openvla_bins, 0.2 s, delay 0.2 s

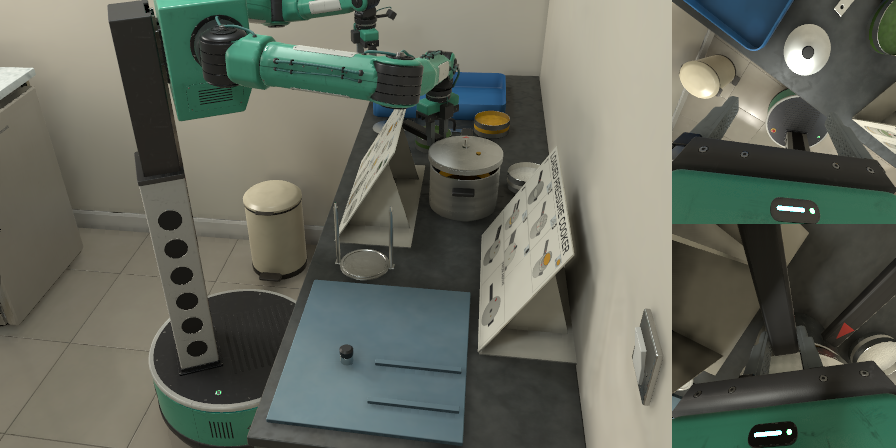R 272 -228 1880, 5 84 55, 81 -35 46, 32. L 97 -502 2193, 5 83 55, 28 52 -81, 110. Base. Camera 1877, -5 -83 -55

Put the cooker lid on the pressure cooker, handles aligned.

128 134 133 128 128 127 0 128 128 128 128 128 128 255 128 128 128
